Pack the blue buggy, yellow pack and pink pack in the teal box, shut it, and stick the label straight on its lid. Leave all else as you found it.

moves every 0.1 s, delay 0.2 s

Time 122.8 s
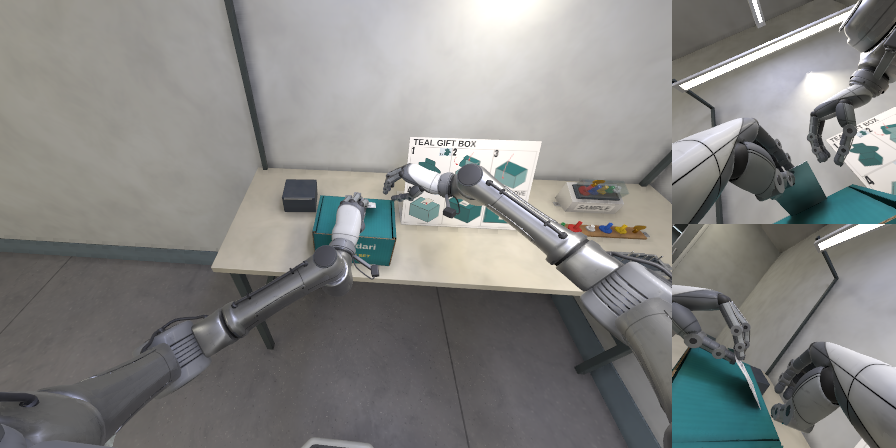C546 R540628408453582533434443548014t516536634i525565635m507566635r488566632e612593299 L519628393531541586499590457000t518454633i525442635m507441635r488445631e424630294 E505546

R471500500e486500510 L498509493498500500500t495492497
R471501500501500500500e485500510 L498510493497500500500t495492497
R472502500 L498510494496500501500t495492497
R475506500 L499510495496500501500t495492497
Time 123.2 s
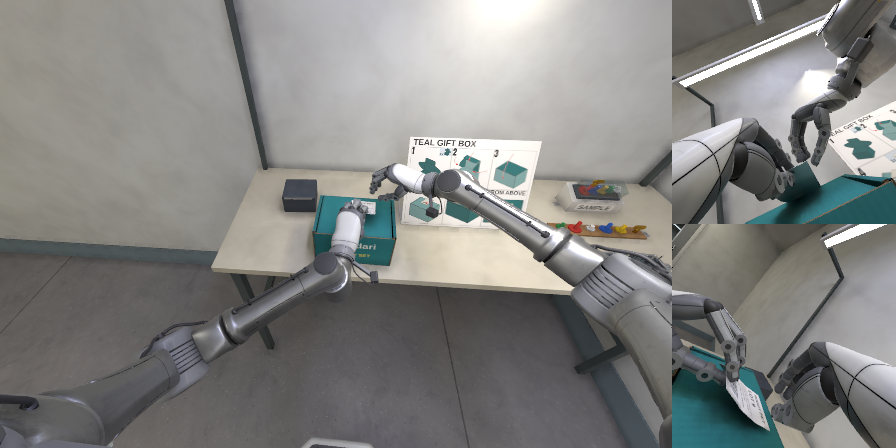C546 R529628409454582534434443549014t516536634i525565635m507566635r488566632e609591302 L518632391531543585499589455000t518454633i525442635m507441635r488445631e424631291 E505546

R478512501 L499508495496500501500t495492497
R485515501 L499506496497500500500t495492497
R491515499 Lt495492497
R497510498 Lt495492497
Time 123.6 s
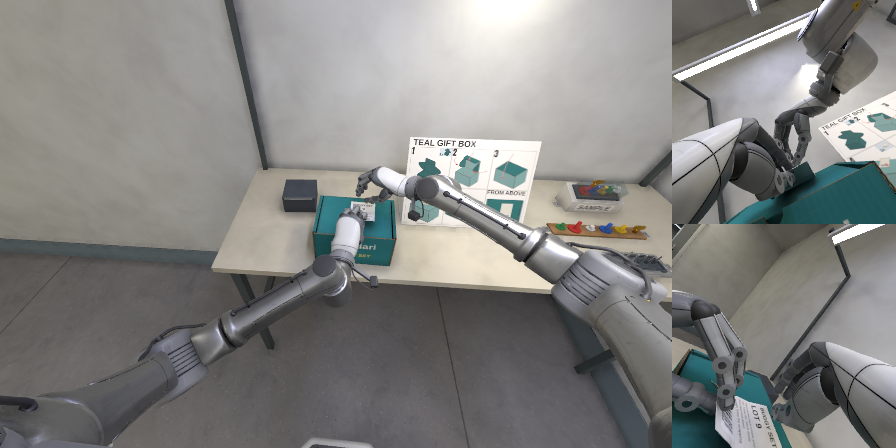C546 R520633410454582534434443548014t516536634i525565635m507566635r488566632e604593306 L518637389530548582498586450000t518454633i525442635m507441635r488445631e424631290 E505546

R499505498 Lt495492497r501502499
Lt495492497m500503499
Lt495492497
Lt495492497r500501500
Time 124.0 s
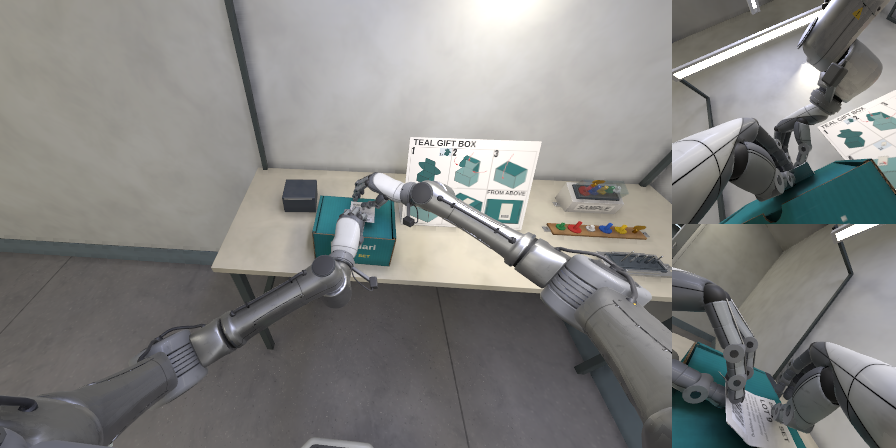C546 R519637410454582534434442548014t516536634i525565635m507566635r488566632e600596306 L518637389530549582498586449000t518455633i525443635m507441635r489445631e423632290 E505546

R499500499 L500498499t498496499i500503499m500502499
R499504499 L501496500t500499500i500499500m500500499r500500499
R499506498 L501495501t500501500m500499500r500499500
R499506498 L501494501
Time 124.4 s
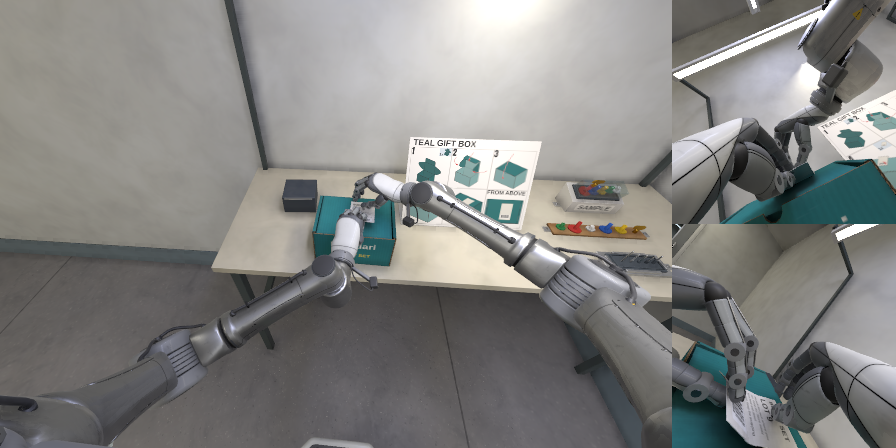C546 R519637410454582534434442548014t516536634i525565635m507566635r488566632e600596306 L518637389530549582498586449000t518455634i525443635m507441635r489445631e424631290 E505546

R499505498 L501495501t500501500i500499500m500498500r500498500
R498505498t499495501 L501496501t500501500i500498500r500498500
L501497501t499505500i500495500m500495500r500494500
R498504499t499492502 Lt499508500i500494500r500491500
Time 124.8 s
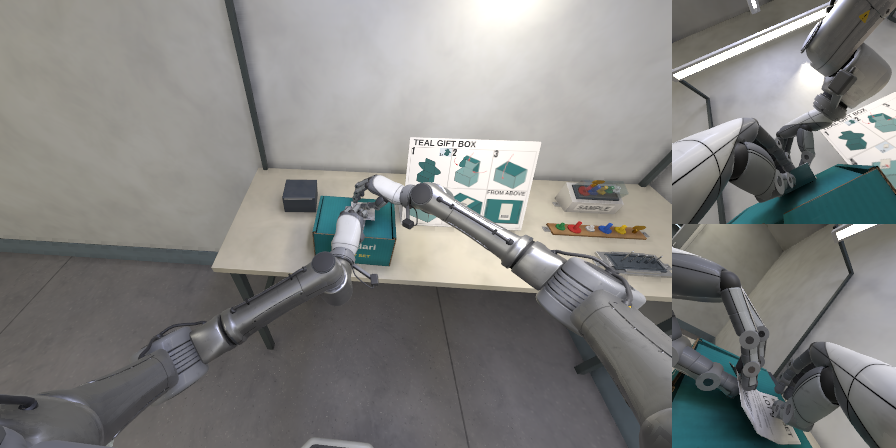C546 R519639410454582535434442548009t517540633i525565635m507566635r488566632e599597306 L518635390530549582499586449000t517456634i525441635m507440634r489443631e424631292 E505546

Rt498491502 Lt499509500m500497501
Rt498489503 Lt499507500
Rt498488503 Lt499505500r500499501
Rt498487503 Lt500502500m500499500
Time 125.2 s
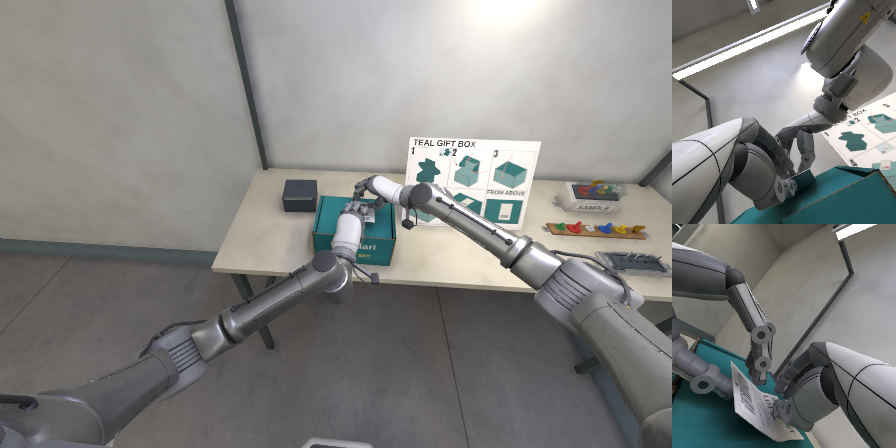C546 R519639410454582535434442548009t517541633i525565635m507566635r488566632e599598306 L519635390530549582498586449014t516465634i525435635m507435635r489434631e424631292 E505546

Rt497486503
Rt497485503 Lt500499500
Lt500498501
Rt497484503 Lt500498501
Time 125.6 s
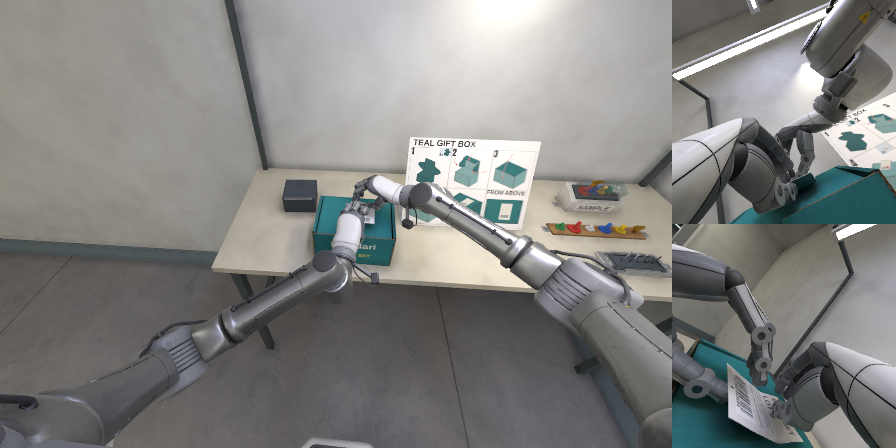C546 R519639410454582535434442548009t517540633i525565635m507566635r488566632e599598306 L519635390530549582499586449018t515468634i525435635m507434635r489434632e424631292 E505546

Rt497483503 Lt500498500
Rt497482503 L499499499t500498500
L499499498t500498500
Rt497481503 Lt500498500
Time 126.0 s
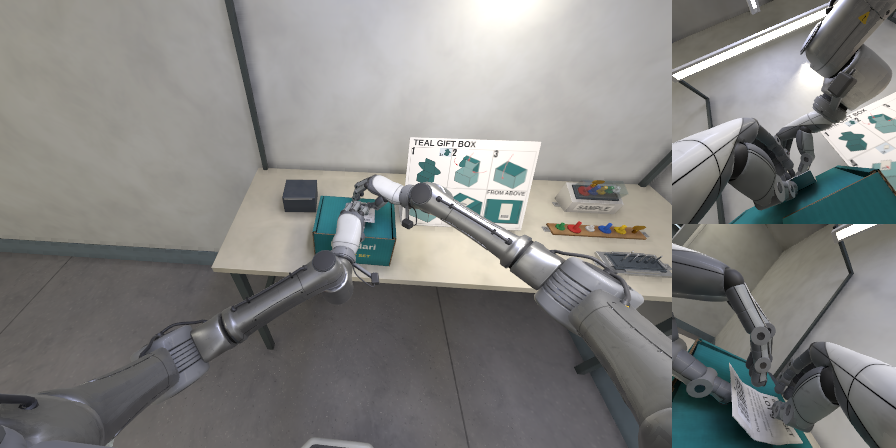C546 R519639410454582535434442548010t517539633i525565635m507566635r488566632e599598306 L519635390530549582499586449015t516466635i525435635m507434635r489434632e424631292 E505546

hold
Rt496480504 L500499498
R500505498t496480504
Rt496479503 L500499497
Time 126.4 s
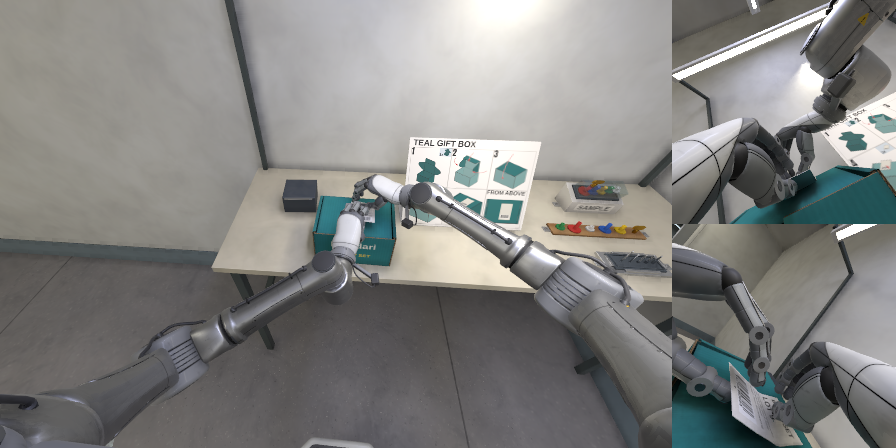C546 R519639411453581535434442548011t517538633i525565635m507566635r488566632e599597306 L519635390530549582499586449014t516464635i525435635m507434635r489434632e424631292 E505546

hold
Rt496478502 L500499497t500499499
hold
Rt496477503 L500499497
L500498496
Rt496477503
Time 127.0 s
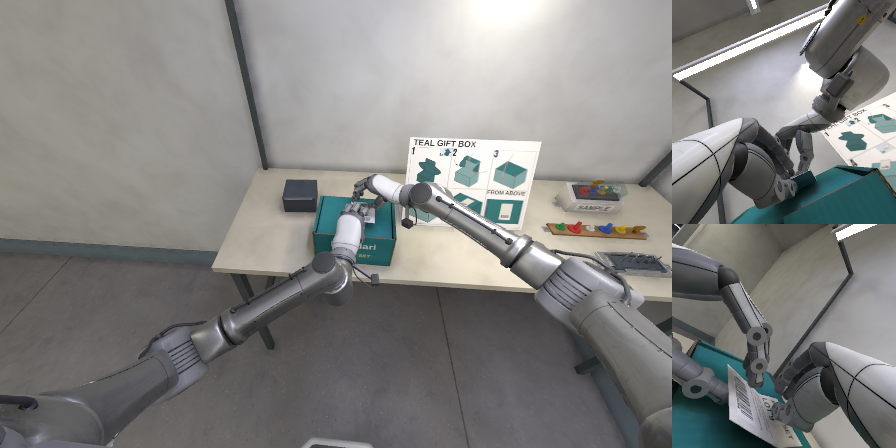C546 R518638410453581535434442548012t516538634i525565635m507566635r488566632e599597306 L519635389530549582499586449014t516465634i525435635m507434635r489434632e424631292 E505546

Rt496477503 L500498496
Rt496477502 L500499496
hold
Rt496476502 L500499496
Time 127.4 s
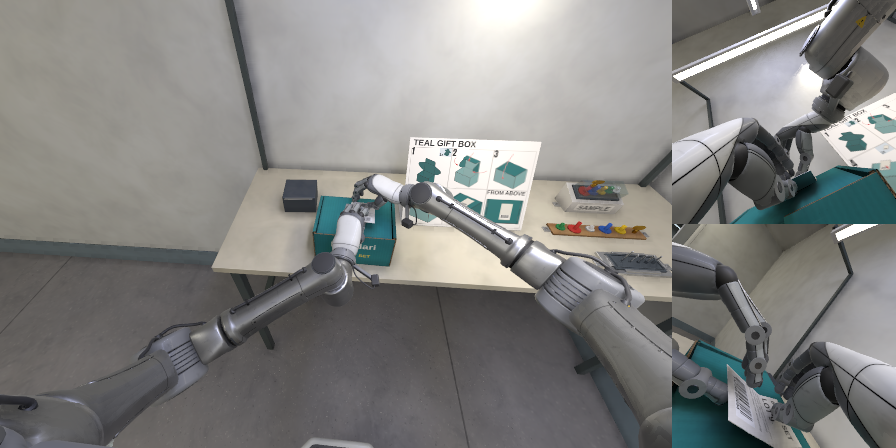C546 R518638410453581535434442548013t516537634i525565635m507566635r488566632e599597306 L519635389530549582499586449014t516465634i525435635m507434635r489434632e424631292 E505546

hold
L500499496t500498499
L499499495
L499498495
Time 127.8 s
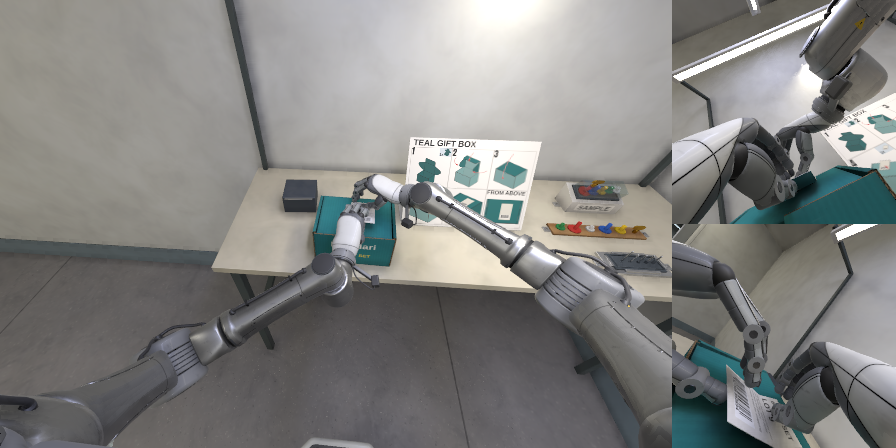C546 R518638410453581535434442548013t516536634i525565635m507566635r488566632e599597306 L519635388530549582499586449014t516465634i525435635m507434635r489434632e424631291 E505546

Rt496477503 L500498494
L500498493
L500499491
L500498489
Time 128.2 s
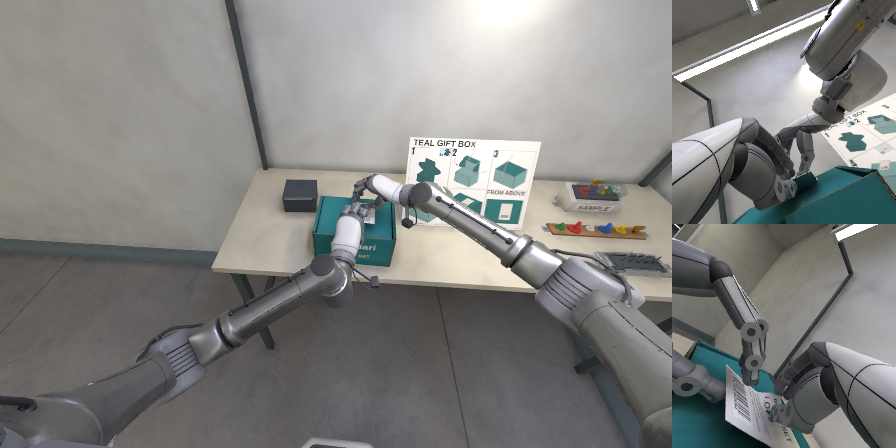C546 R518638410453581534434442548014t516536634i525565635m507566635r488566632e599597306 L518635388530549582499586449015t516465634i525435635m507434635r489434632e423631291 E505546

L499498490t500500501
Rt496478502 L499499493t500501501
Rt496479502 L499499493
L499500494
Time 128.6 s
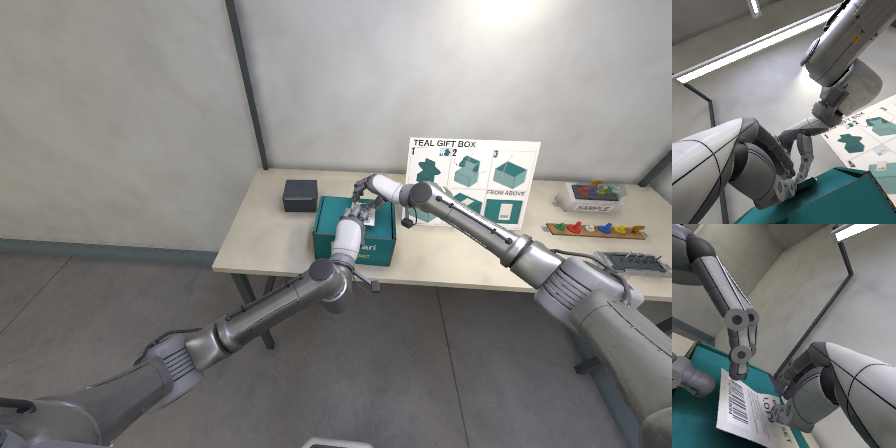C546 R518638411453581535434442548014t516535634i525565635m507566635r488566632e599597307 L518634384530549582499586449013t516464634i525435635m507434635r489434632e422632290 E505546

L499500496
hold
hold
hold
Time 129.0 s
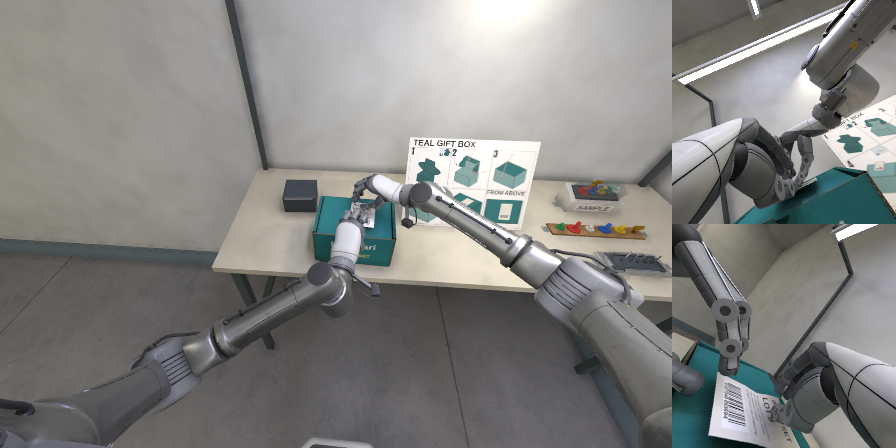C546 R518638411453581535434442548014t516536634i525565635m507566635r488566632e599597306 L518634382530549582499586449014t516464634i525435635m507434635r489434632e421633288 E505546

Rt496479502
hold
L501500501
Rt496480503
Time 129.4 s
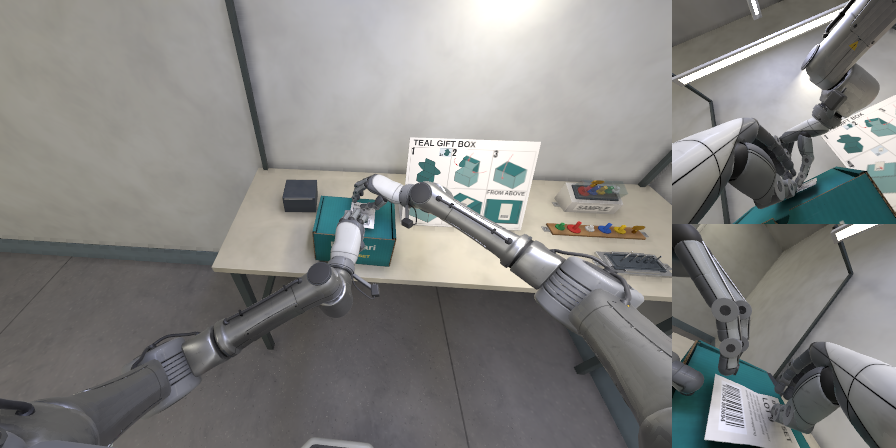C546 R518638411453581535434442548014t516536634i525565635m507566635r488566632e599597306 L518634382530549582499586449014t516464634i525435635m507434635r489434632e421633288 E505546

hold
hold
hold
R501499498 L498500494
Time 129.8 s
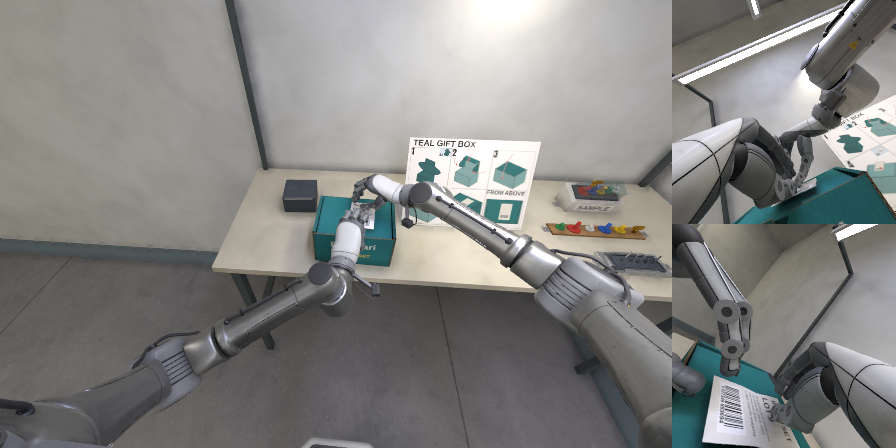C546 R518638411453581535434442548013t516536634i525565635m507566635r488566632e599597306 L518634382530549582499586449014t516464634i525435635m507434635r489434632e422633288 E505546

R501492495500501499500 L496499487
R501488489e516489498 L490497480
R499489481t498488501 L483494476
R497495477t499496500 L477494477
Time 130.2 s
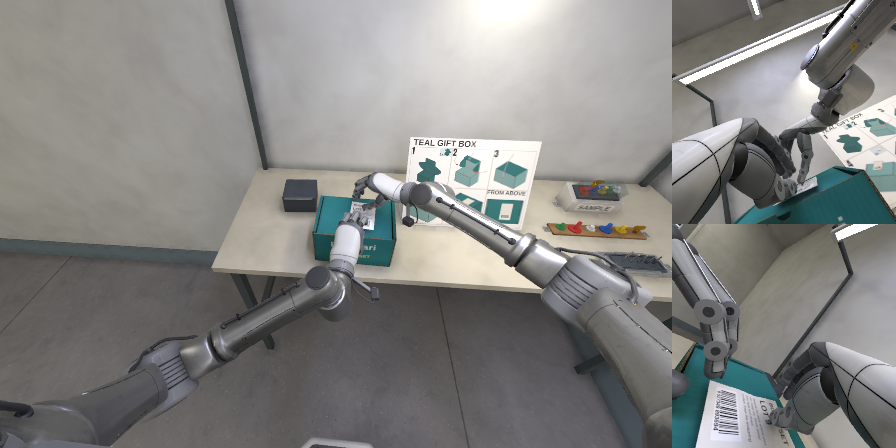C546 R519636409454582535434443549024t514526636i525565635m507566635r488566632e601596305 L517634378530549582499586449014t516464634i525435635m507434635r489434632e420633286 E505546

R496502477t502510499 L473494482
R497509486t503516498 L475495489
R498511494t503514498 L482497494
R498509499 L491498498
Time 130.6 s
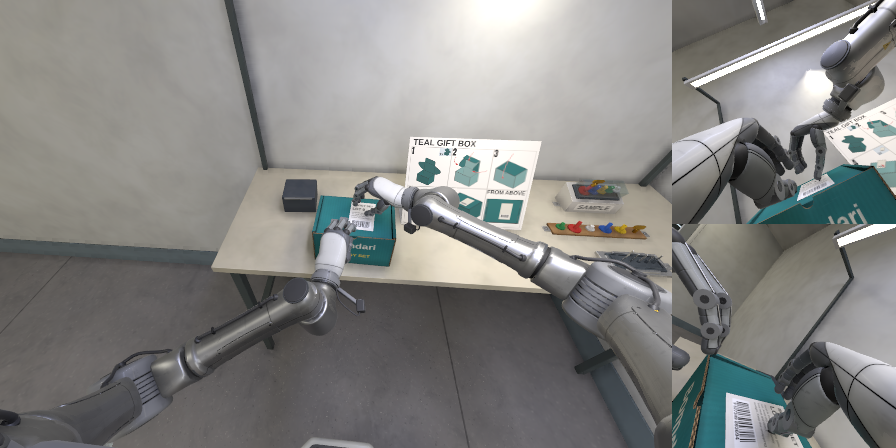C546 R518635402455582535434443549026t514524636i525565635m507566635r488566632e607595302 L507631371530549582498586449014t516464634i525435635m507434635r489434632e411633280 E505546

R500507499t501503499
hold
hold
Rt499497501
